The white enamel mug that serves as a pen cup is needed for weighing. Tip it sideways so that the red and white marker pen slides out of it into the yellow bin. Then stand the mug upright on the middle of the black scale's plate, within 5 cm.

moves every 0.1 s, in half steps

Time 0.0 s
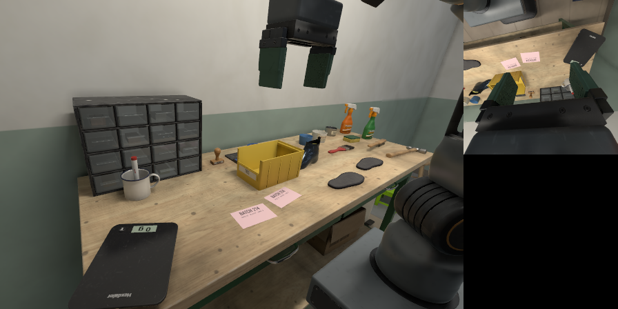C522 R526507335500600500418500442094e607482334

hold
R498502503497502501500
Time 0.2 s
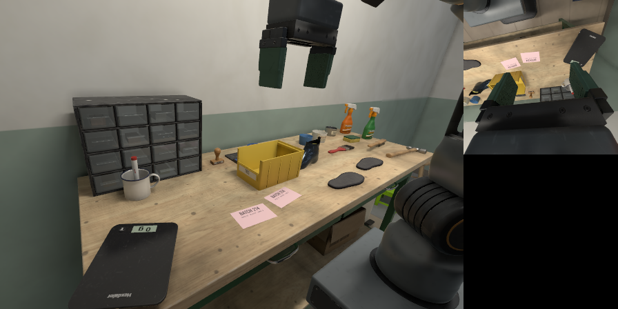C522 R526507335500600500418500442094e607482334

R492506509494506501500
R481516521489512502500
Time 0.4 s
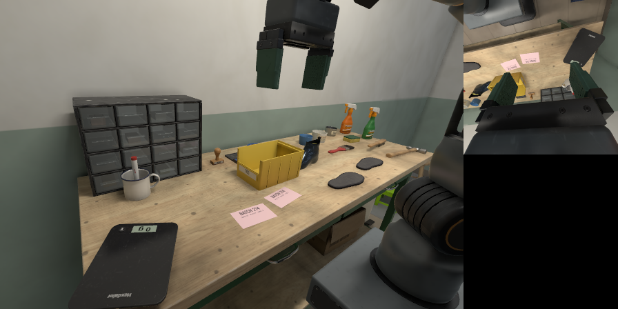C522 R525508337500600497417498445094e607482334

R472526532484518506500
R465532542478524507500
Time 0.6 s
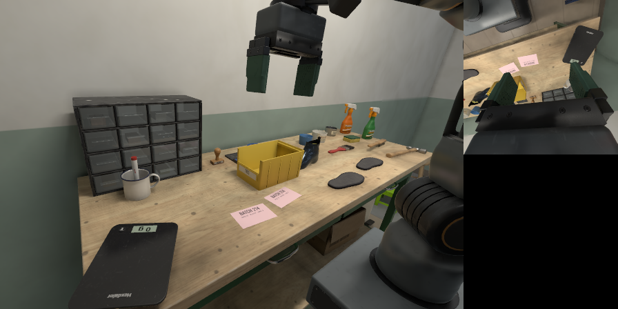C522 R521511340497599490413492452094e605482334

R461536548476526508500
R457540553476526508500
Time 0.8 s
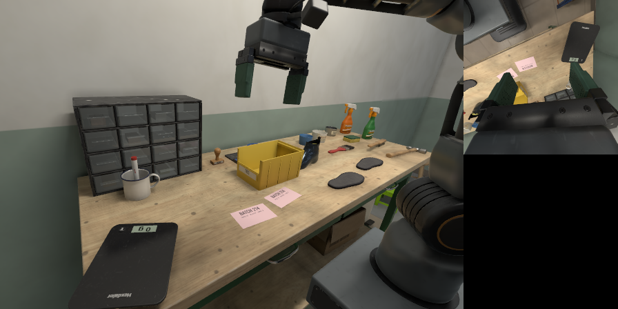C522 R517515346493598481409486461094e602482335

R456542555475528509460
R456542555475528509460
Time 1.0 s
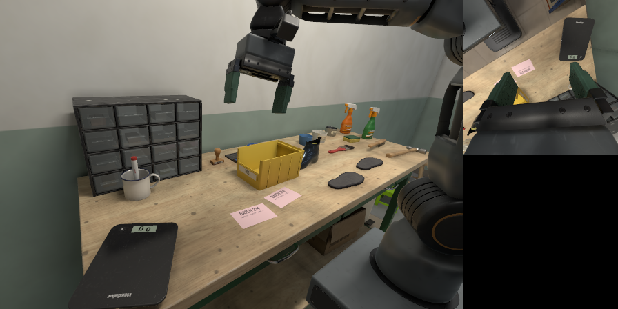C522 R512519351487595473406480473094e599483337

R455542557476528508460
R454544558476526508500
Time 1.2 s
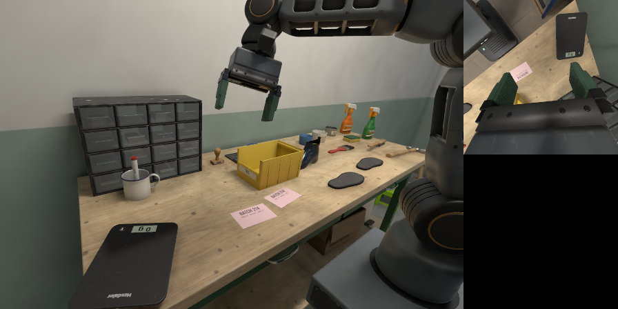C522 R509523356483593467405476482094e595484340

R455546561476526508500
R454546563476528508460
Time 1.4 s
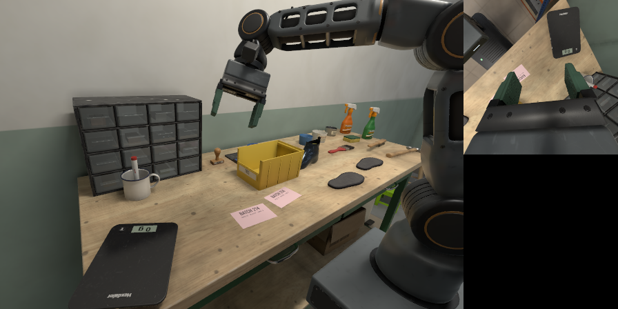C522 R504528362478589461404473493078e590485343

R454548563477528509500
R454550563477528509500
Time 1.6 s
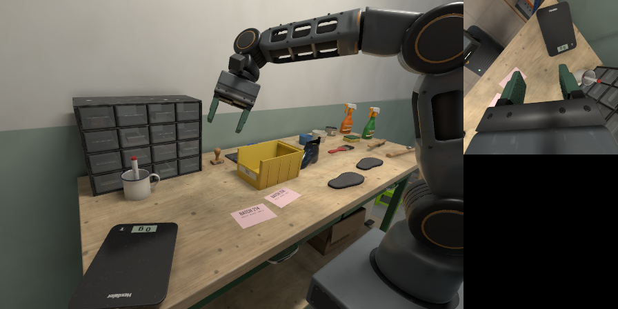C522 R497534371469584455405470509056e586487347

R454548563475526509500
R452550562475526509500
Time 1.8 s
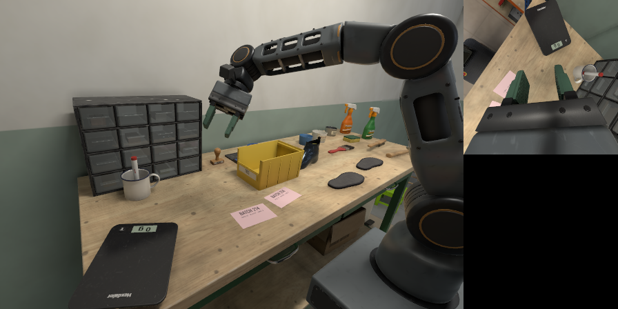C522 R492539377462578450408468521047e581489352

R452552562476528508500
R455550561476528508500
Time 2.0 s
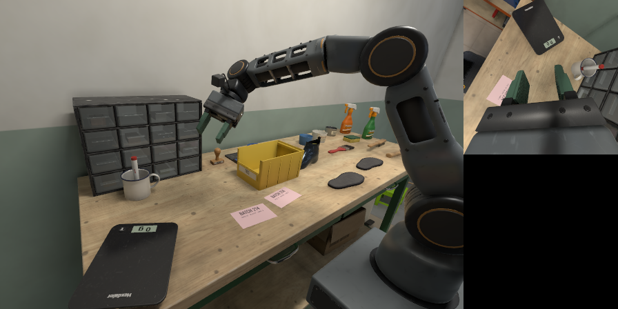C522 R487545384455572447411469533047e577493358

R455550561476526508500
R453552560477528509500
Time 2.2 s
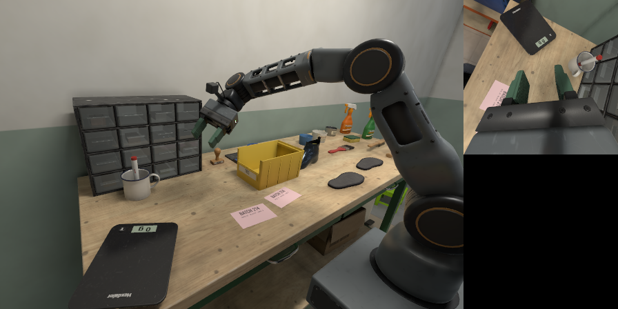C522 R482550390448566446416470544047e572497363

R452552557476528508500
R455550557475528509500
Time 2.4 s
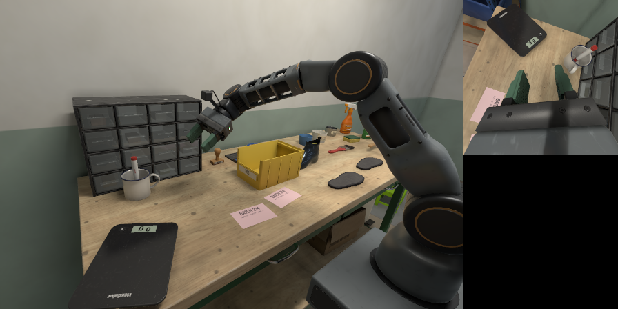C522 R477556397441559446422472556047e569502368

R456552555475528509500
R456552552476528508500
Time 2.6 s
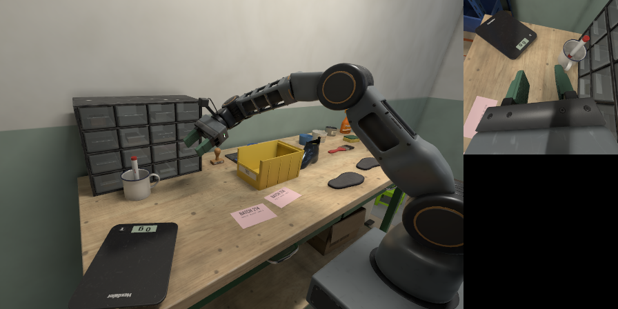C522 R472561402433552447429476566047e566507373

R455550547476528508500
R457550543475528509500
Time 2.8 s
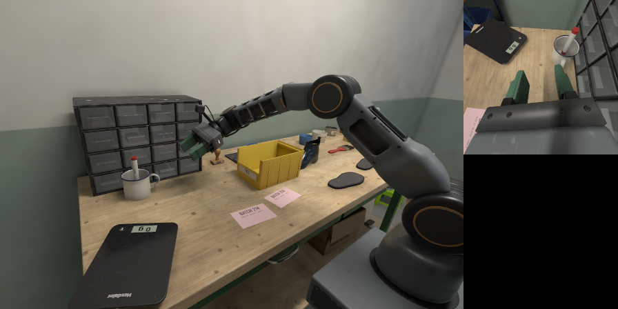C522 R467567407427546450436481575047e562513377

R459550540475528509500
R460548536476528508500
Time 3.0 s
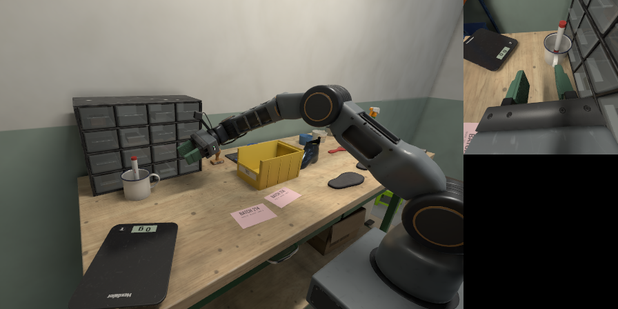C522 R463572412420539453445486582047e560519380

R460546528477526509500
R465542517477524509500
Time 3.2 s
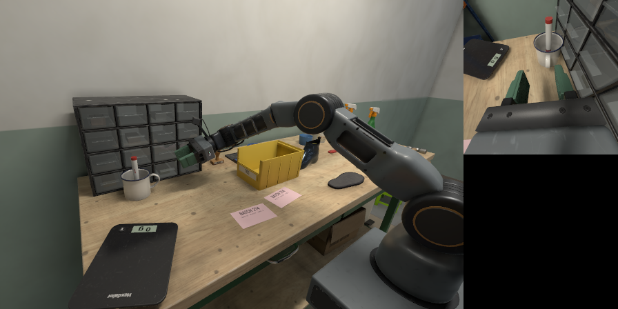C522 R459577415415533458453492588047e558524382

R472538510481522507500
R478526504485518504500
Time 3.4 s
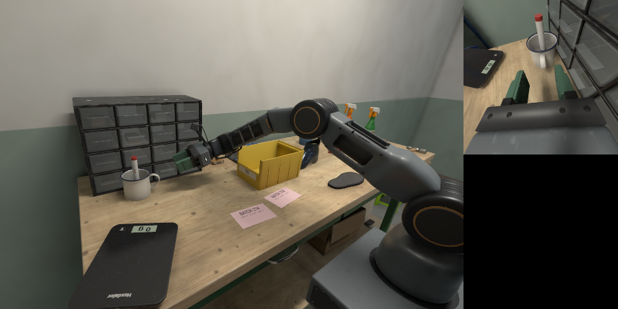C522 R456581416412528463460497592047e556527383

R486516500491510503500
R492510497496506502500
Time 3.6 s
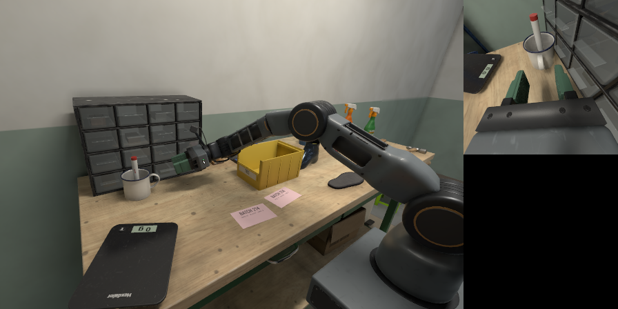C522 R455583416410526465463500593047e555529383

R497504498499502502500
hold
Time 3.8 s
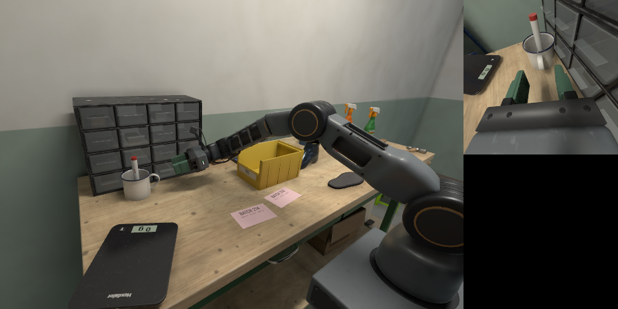C522 R455583415410526465464500593047e555529383

hold
R492506497
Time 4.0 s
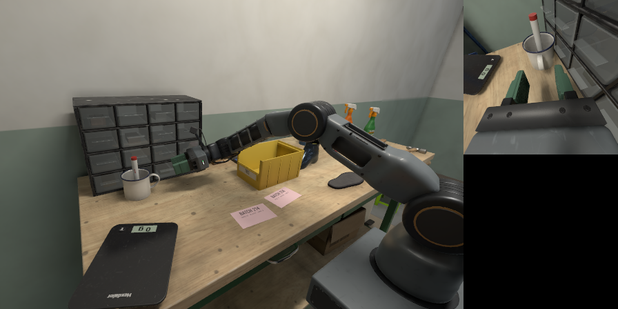C522 R455583415410526465464500593047e555529383

R479512491500502500500
R464524486
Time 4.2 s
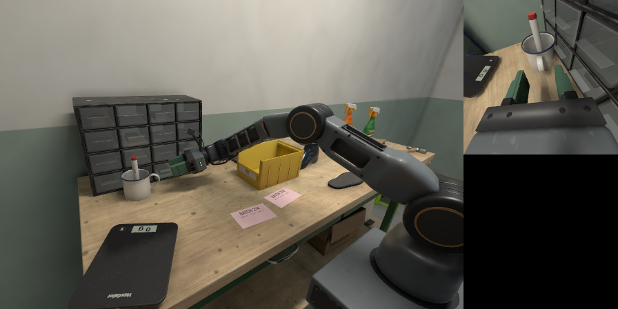C522 R452585414410526466464500593047e554531382

R454532482
R453534481
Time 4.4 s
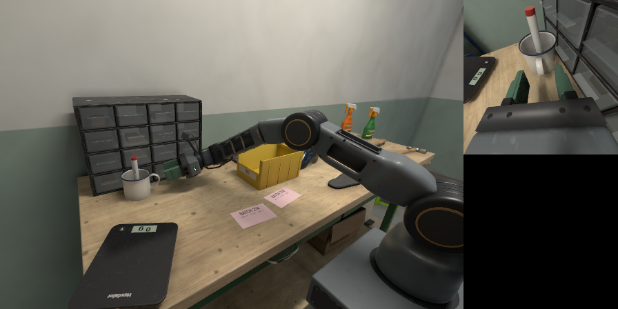C522 R447588412410526466464500593047e551535382

R456532483
R464526486
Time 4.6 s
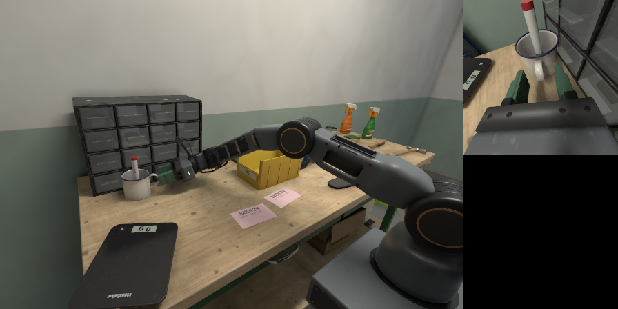C522 R442592410410526465464500593047e548540381

R473522490
R483514493
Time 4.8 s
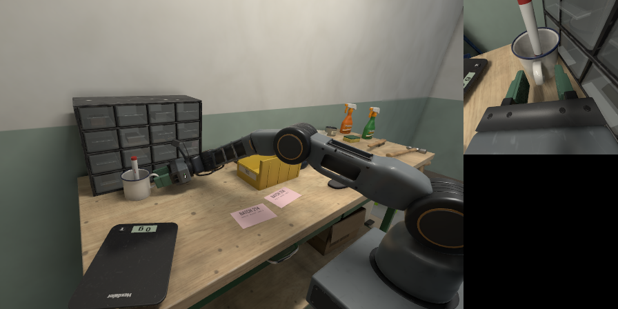C522 R440594409410526466464500593047e547544381

R489508495
hold
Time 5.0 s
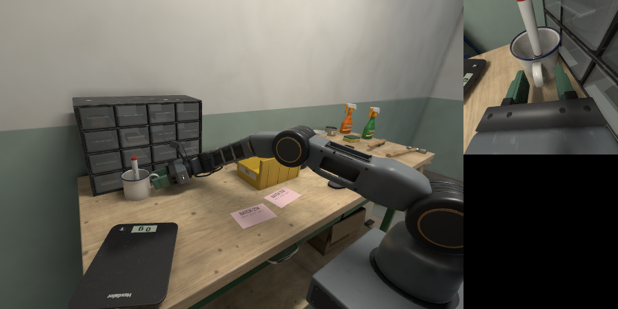C522 R439594409410526466464500593047e546546380

hold
R500498500500502500460
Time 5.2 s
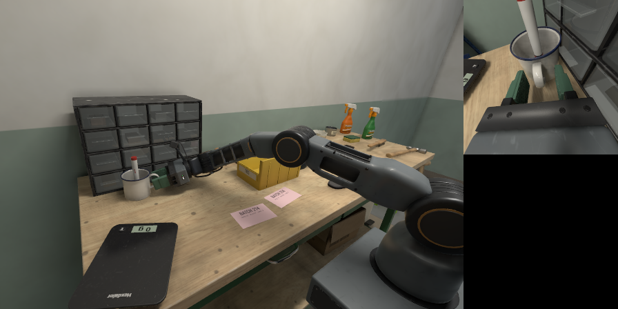C522 R439594409410526466465500594047e546546380

R499500502500502500460
R500500500500500500460
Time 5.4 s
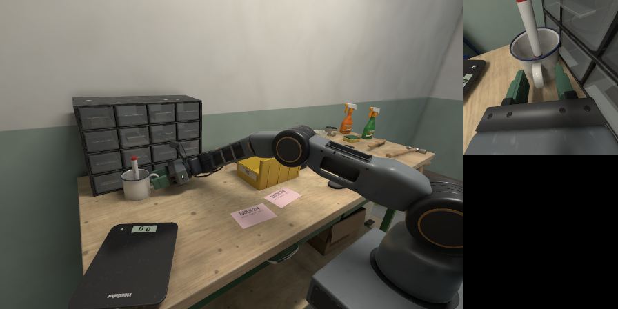C522 R439594409409526466465500594047e546545380

hold
hold
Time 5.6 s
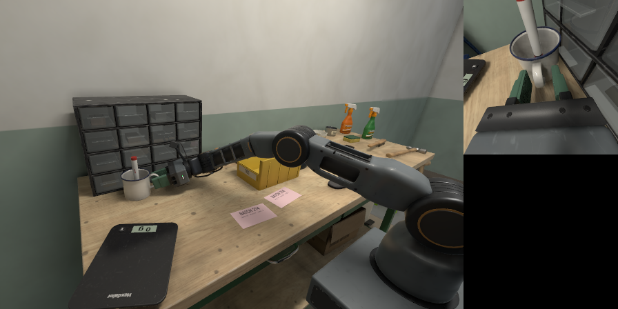C522 R439594409410526466465500594033e546545380

R500500500500500500462
hold
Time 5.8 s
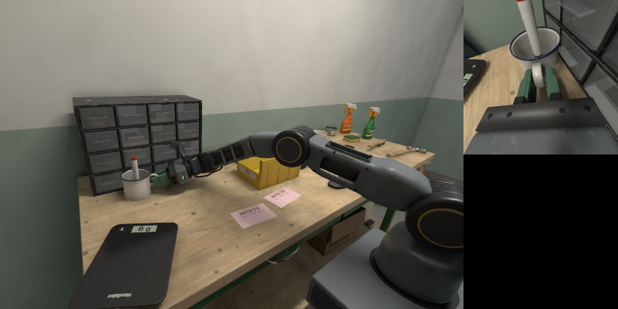C522 R439594409410526466465500594020e546545380

hold
hold
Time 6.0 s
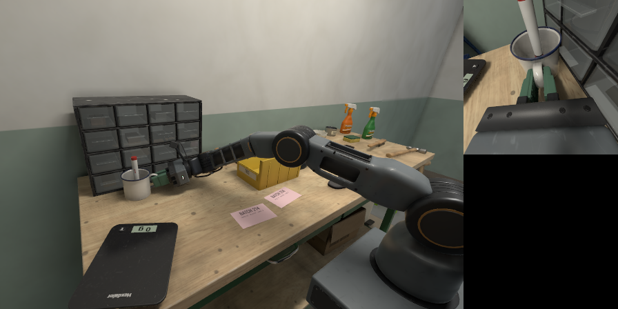C522 R439594408410526466465500594013e546545380

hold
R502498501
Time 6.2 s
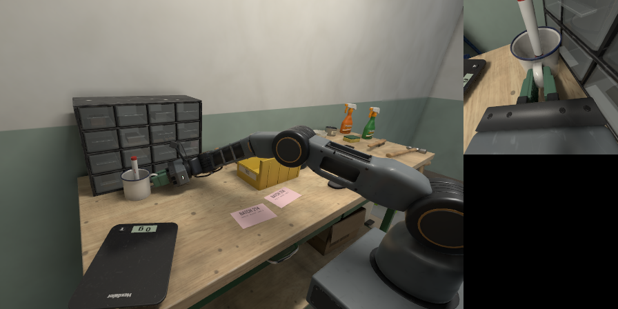C522 R439594408410526466465500594013e546546380

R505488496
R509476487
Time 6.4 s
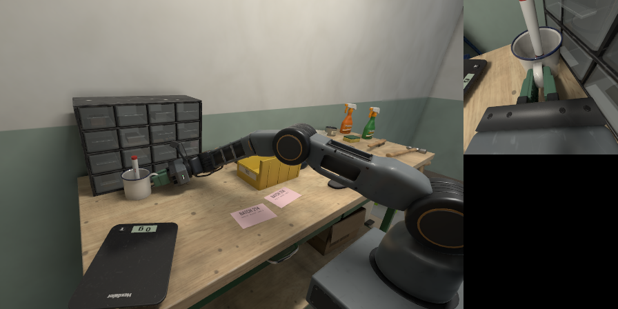C522 R439593408410526466465500594013e546544380

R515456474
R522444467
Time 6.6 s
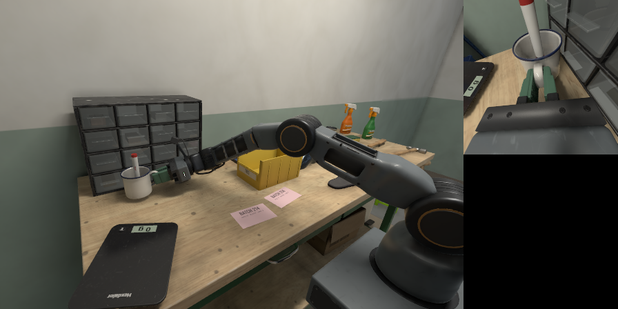C522 R441588405409526467465500594014e547538378

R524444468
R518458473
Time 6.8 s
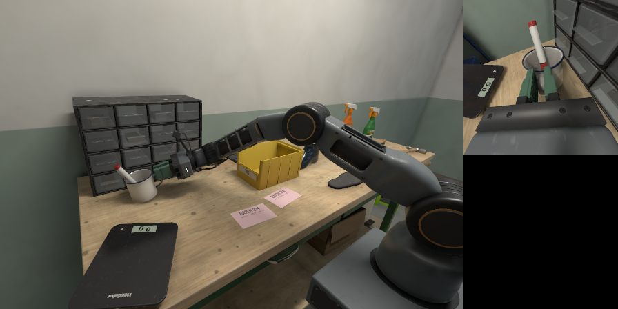C522 R443584402409526467465500594014e549530376

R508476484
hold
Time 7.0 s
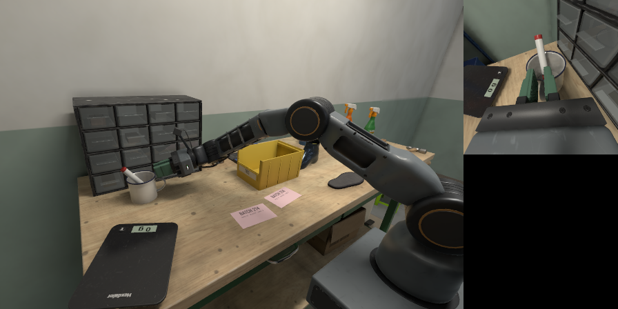C522 R445580400409526466465500594015e550526375

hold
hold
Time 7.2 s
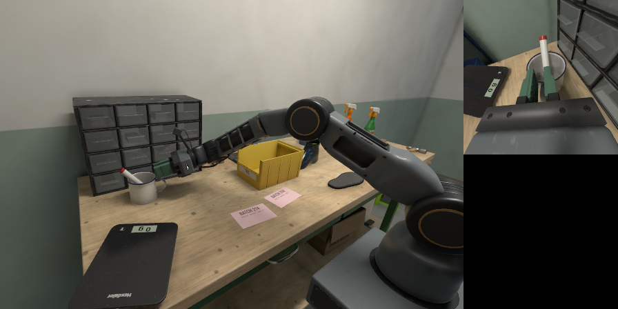C522 R444581400410526466465500594014e550526375

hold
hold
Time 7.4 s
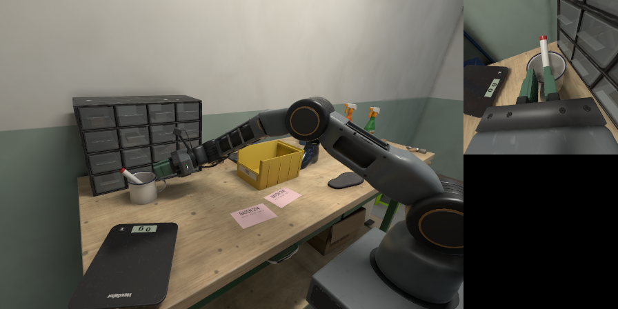C522 R445581400410526466465500594014e550526375

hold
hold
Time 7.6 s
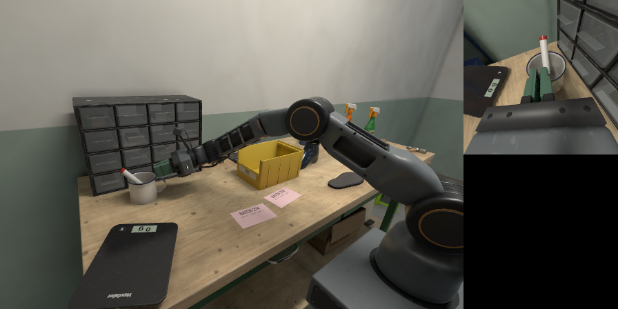C522 R444581400410526466465500594000e550526375

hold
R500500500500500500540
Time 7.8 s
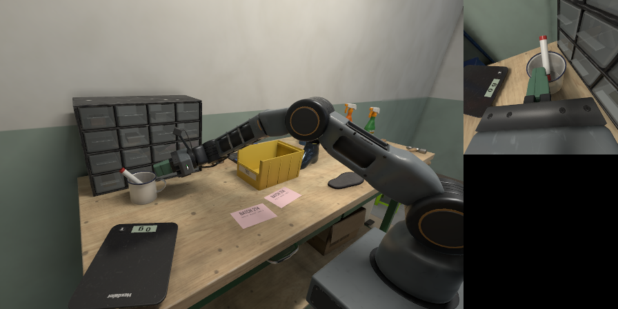C522 R444581400410526466465500594000e550526375

R500500500500500500540
R500500500500500500540
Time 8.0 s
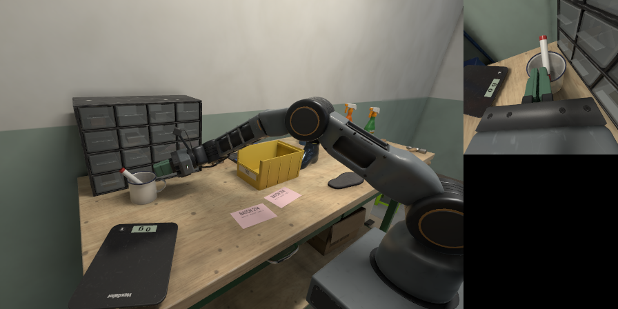C522 R444581400410526466465500594002e550526375

R500500500500500500540
R500500500500500500536
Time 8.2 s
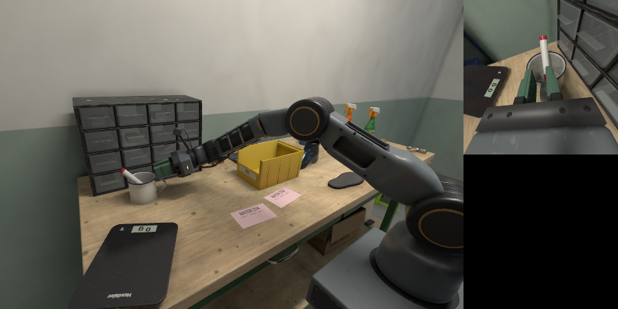C522 R444581400410526466465500594020e550526375

hold
hold
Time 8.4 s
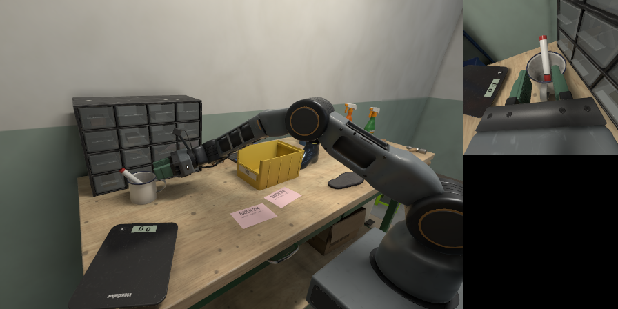C522 R444581400410526466465500594043e550526375

hold
hold
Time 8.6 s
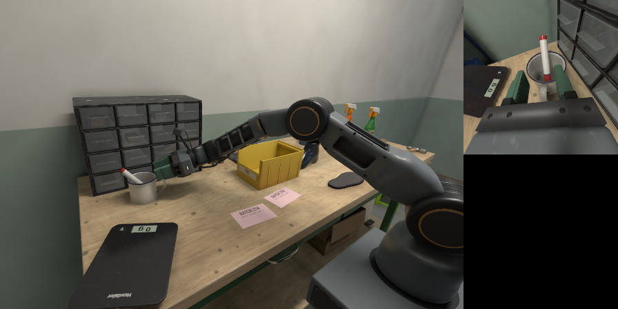C522 R444581400410526466465500594047e550526375

hold
R503502499
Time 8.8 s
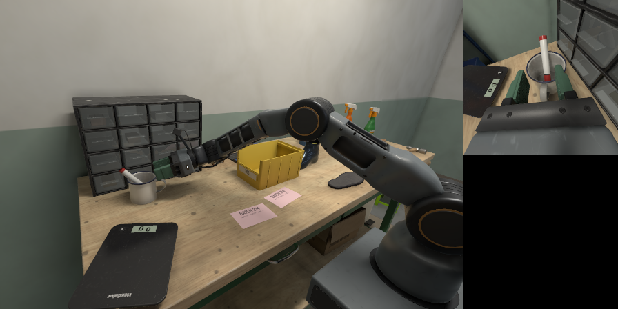C522 R444581400410526466465500594047e550526375

R509508501500502500500
R514516504500508500500
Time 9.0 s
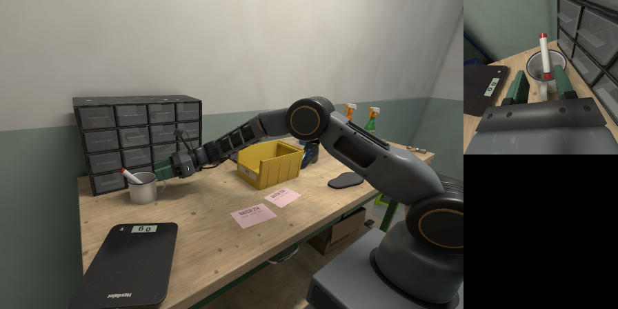C522 R446582401409526467466500594047e550526375

R517526507500516500500
R514534507500522500500
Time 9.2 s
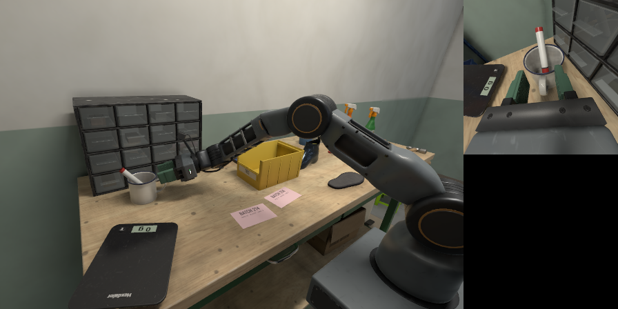C522 R447585401407526474473500596047e551524375

R508540506500518500500
R501542503500512500500
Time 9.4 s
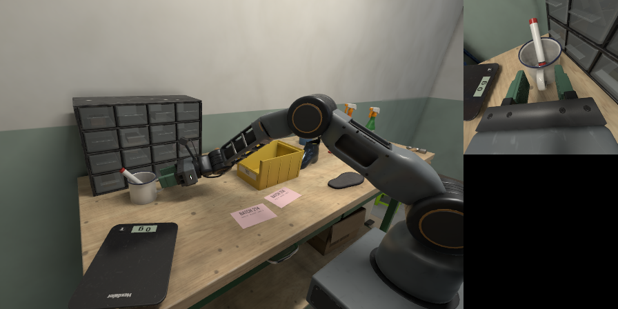C522 R448589402406526479478500598047e551524374

R493538500
R489526498
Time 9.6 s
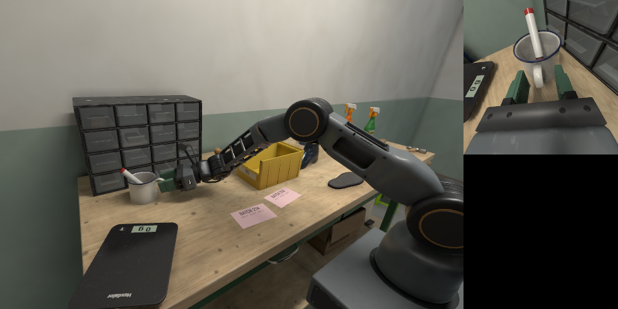C522 R447592402405526481480500598047e549526374

R491516499
R494508498500502500500
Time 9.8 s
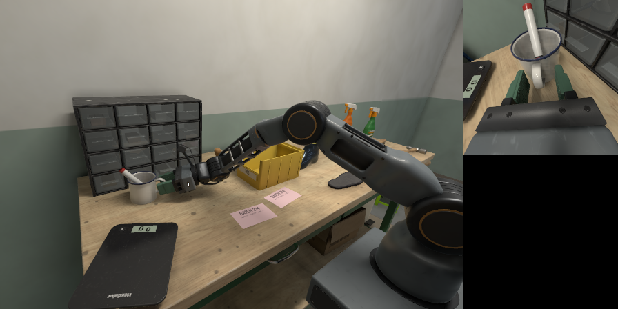C522 R446594402405526481480500598047e549528374

R498504499
R500500500500500500500
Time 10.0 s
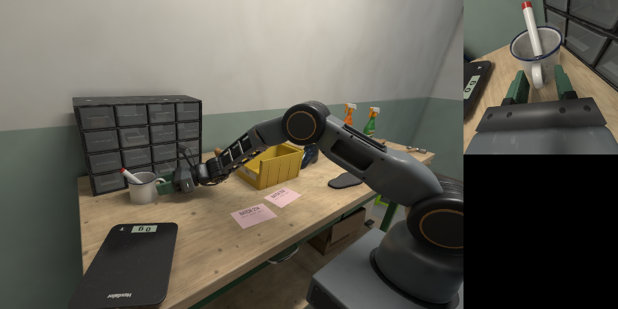C522 R446595401405526481481500598047e548528374

hold
R500500500500500500460
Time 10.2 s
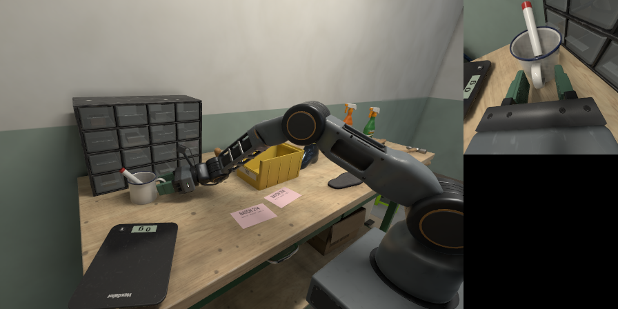C522 R446595402405526481480500598047e548529374

R500500500500500500460
R500500500500500500460
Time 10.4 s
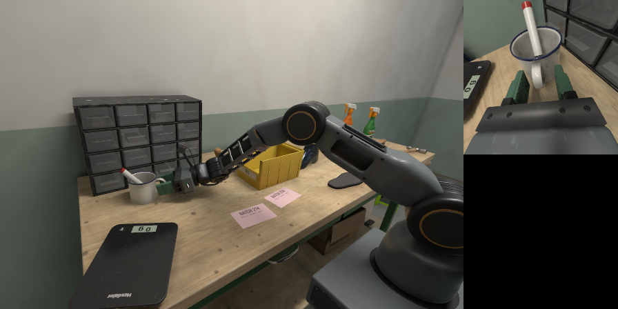C522 R446595402405526481480500598046e548529374

hold
R500500500500500500460
